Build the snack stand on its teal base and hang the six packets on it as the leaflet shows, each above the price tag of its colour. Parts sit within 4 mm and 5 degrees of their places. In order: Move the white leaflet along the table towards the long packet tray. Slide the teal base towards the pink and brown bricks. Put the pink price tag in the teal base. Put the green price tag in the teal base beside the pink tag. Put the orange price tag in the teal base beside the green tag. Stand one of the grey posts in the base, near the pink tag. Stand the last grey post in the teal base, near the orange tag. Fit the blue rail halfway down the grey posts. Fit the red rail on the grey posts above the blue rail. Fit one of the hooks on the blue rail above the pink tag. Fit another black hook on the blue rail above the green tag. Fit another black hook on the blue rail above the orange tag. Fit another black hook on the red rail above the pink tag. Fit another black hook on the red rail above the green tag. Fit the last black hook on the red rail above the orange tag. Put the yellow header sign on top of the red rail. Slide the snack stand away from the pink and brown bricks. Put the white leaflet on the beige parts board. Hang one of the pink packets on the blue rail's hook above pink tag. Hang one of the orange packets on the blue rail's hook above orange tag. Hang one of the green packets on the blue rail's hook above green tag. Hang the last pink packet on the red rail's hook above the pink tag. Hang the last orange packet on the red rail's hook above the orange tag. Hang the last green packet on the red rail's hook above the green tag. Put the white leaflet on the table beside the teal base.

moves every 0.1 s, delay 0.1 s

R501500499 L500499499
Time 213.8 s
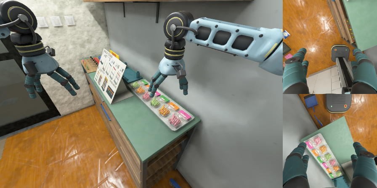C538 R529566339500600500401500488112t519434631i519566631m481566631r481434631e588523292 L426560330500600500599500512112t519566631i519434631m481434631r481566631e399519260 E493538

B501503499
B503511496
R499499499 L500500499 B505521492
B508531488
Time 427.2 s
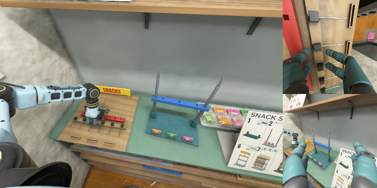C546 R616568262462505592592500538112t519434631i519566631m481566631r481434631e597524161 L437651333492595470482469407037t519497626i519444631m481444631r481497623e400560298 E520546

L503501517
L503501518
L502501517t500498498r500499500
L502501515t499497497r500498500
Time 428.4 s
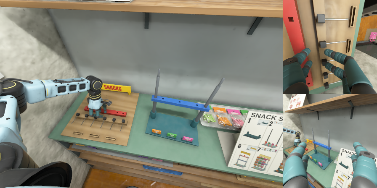C546 R616568262462505592592500538112t519434631i519566631m481566631r481434631e597524160 L438646343493596473482472406035t519495625i519444631m481444631r481495623e403560301 E520546

L503500513516499496500
L503502513516499496500
L503503513516499496500t500501500
L503502513516499496500
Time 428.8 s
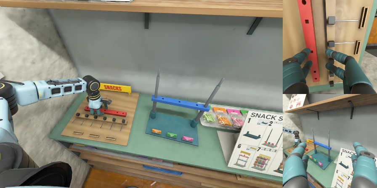C546 R616568262462505592592500538112t519434631i519566631m481566631r481434631e597524161 L440646349497600491482491402037t519497626i519444631m481444631r481497623e400559298 E520546

L503502513516499496500
L502502511514499497500
L502502508511499497500
L501501504
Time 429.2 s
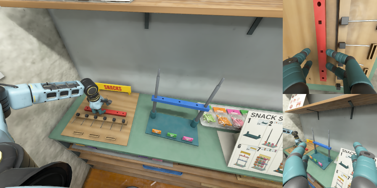C546 R616568262462505592592500538112t519434631i519566631m481566631r481434631e597524161 L441647354501599510484510402038t519498626i519444631m481444631r481497623e397559295 E520546

hold
L500499500501500500500
hold
hold
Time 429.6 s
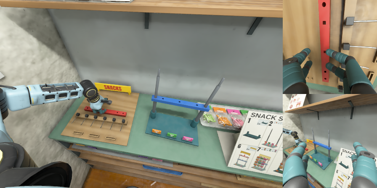C546 R616568262462505592592500538112t519434631i519566631m481566631r481434631e597524161 L441647355503599516484516403038t519498626i519444631m481444631r481497623e396559294 E520546

hold
hold
L499499496497500501500
L498498493493500501500
L498497491489500502500
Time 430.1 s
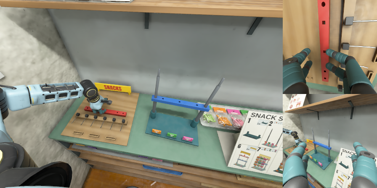C546 R616568262462505592592500538112t519434631i519566631m481566631r481434631e597524161 L441647355502599514484514402038t519498626i519444631m481444631r481497623e396559294 E520546

L497497490487500502500e508497510
L497497489486500503500e509498510
L497497488486500503500
L497497488485501503500
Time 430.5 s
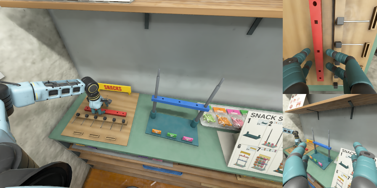C546 R616568262462505592592500538112t519434631i519566631m481566631r481434631e597524161 L440647351499600498484498401038t519498626i519444631m481444631r481497623e399559297 E520546

L497497488485501503500
L497497488485500503500
L497497488486500503500
L497497489486500503500
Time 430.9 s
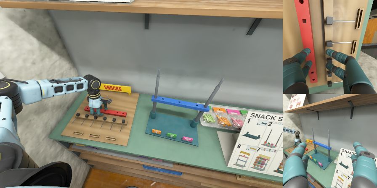C546 R616569262462505592592500538112t519434631i519566631m481566631r481434631e598524161 L439646346496598479484479404038t519498626i519444631m481444631r481497623e402560300 E520546

L497498489486501503500
L497502489487501503500
L497506489489500503500
L498511491493500502500
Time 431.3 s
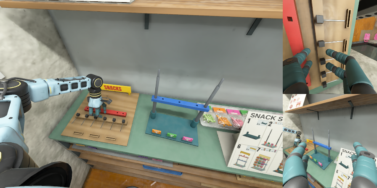C546 R616569262462505592592500538112t519434631i519566631m481566631r481434631e598524161 L438646342493593463484462409038t519498626i519444631m481444631r481497623e406561303 E520546

L498514492
L499512493
L498509492500500500500
L498505490
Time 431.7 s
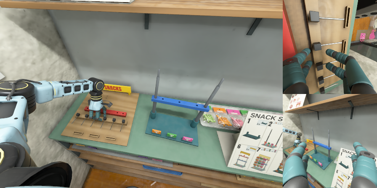C546 R616569262462505592592500538112t519434631i519566631m481566631r481434631e598524160 L438650339491591459485458411038t519498626i519444631m481444631r481497623e408563304 E520546

L498502488
L498500486i500501501
L497500484i500504502m500502501
L497499484i500506502m500504501
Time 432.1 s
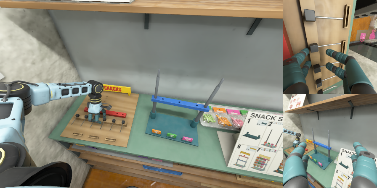C546 R616569262462505592592500538112t519434631i519566631m481566631r481434631e597524160 L437651335491591459485458410040t519498626i519442630m481442631r481497623e406563302 E520546

L497499485i500509502m500506501
Li500510502m500507501
L499497497i500510501m500506501
L500492503i500507500m500502501
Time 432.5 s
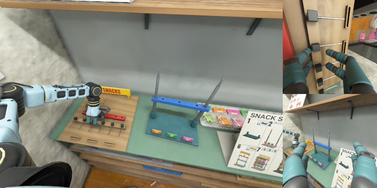C546 R616569262462505592592500538112t519434631i519566631m481566631r481434631e598524161 L436651331491591459485458410035t519498626i519447632m481447631r481497623e403562300 E520546

L501487505i500503499m500498500
L501482504i500498499m500496500e499492501
L500480503i500494499m500496499
L500485502i500494499
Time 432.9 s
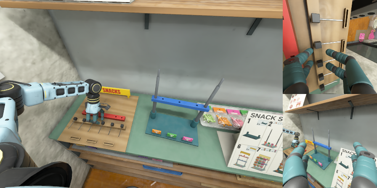C546 R616568262462505592592500538112t519434631i519566631m481566631r481434631e598524161 L437646333491591459485458410032t519498626i519450631m481446632r481497623e402561300 E520546

hold
hold
hold
Li500499500
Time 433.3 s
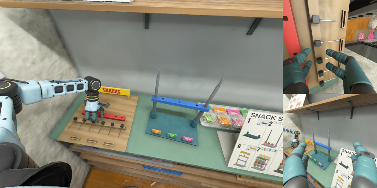C546 R616568262462505592592500538112t519434631i519566631m481566631r481434631e598524161 L437643334492591459485458411037t519498626i519445631m481444631r481497623e402559300 E520546

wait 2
L501501505505500499500
L502502510511500498500
L503503515516500497500
L503504516518500496500
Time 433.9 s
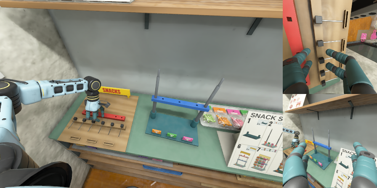C546 R616568262462505592592500538112t519434631i519566631m481566631r481434631e598524160 L437644336492593464484463408038t519498626i519444631m481444631r481497623e401559299 E520546

L504504517518500496500
L504504517518500496500
L504504517517500496500
L504503514515500496500
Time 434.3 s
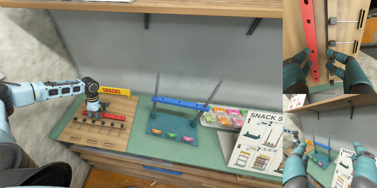C546 R616568262462505592592500538112t519434631i519566631m481566631r481434631e598524161 L439646343496599485483485403038t519498626i519444631m481444631r481497623e398558296 E520546

L502502509510500497500
hold
hold
L500499499
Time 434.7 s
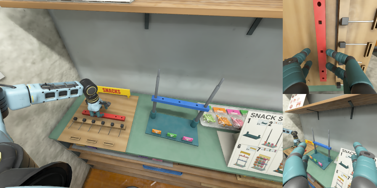C546 R616568262462505592592500538112t519434631i519566631m481566631r481434631e598524161 L440647347500600499483499401038t519498626i519444631m481444631r481497623e396558294 E520546

hold
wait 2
L500511499501499500500
L499521499
L499524499
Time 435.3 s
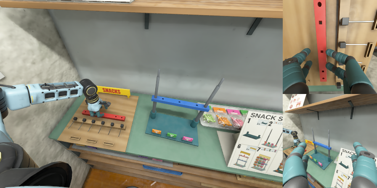C546 R616568262462505592592500538112t519434631i519566631m481566631r481434631e598524161 L440648347500600499483499401038t519498626i519444631m481444631r481497623e397559294 E520546

L499520500
L500514500
L500509501
L501505506501500500500
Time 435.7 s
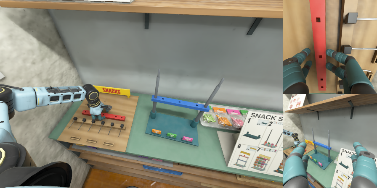C546 R616568262462505592592500538112t519434631i519566631m481566631r481434631e598524160 L440655347500600499484499401038t519498626i519444631m481444631r481497623e399561296 E520546

L502503510502500500500
L502502510504500499500
L501502507506501499500t499499499
L501502504507501499500r500499500
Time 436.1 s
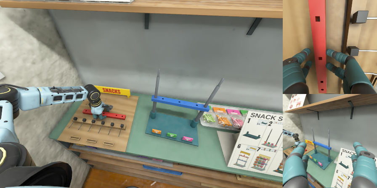C546 R616568262462505592592500538112t519434631i519566631m481566631r481434631e598524161 L440657350500600501484501401038t519498626i519444631m481444631r481497623e400562298 E520546

L500502502507501499500
L499502502506500499500
L499502502506500499500t501500500
L500502502506500499500
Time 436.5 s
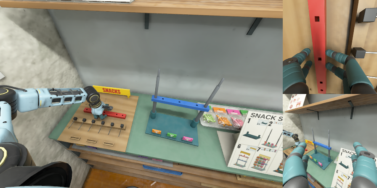C546 R616568262462505592592500538112t519434631i519566631m481566631r481434631e598524161 L441658352501600510483510402037t518497625i519444631m481444631r481496623e399562297 E520546

L500502501506501499500
hold
hold
L500500500
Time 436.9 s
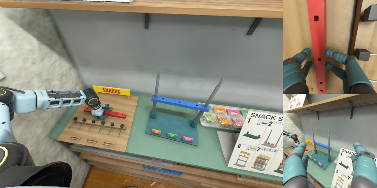C546 R616568262462505592592500538112t519434631i519566631m481566631r481434631e598524161 L441659353502599516482516403037t519497625i519444631m481444631r481496623e398562295 E520546

hold
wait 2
Lt500499500i500509501m500507500r500499499
Li500517502m500515502
Lm500515502
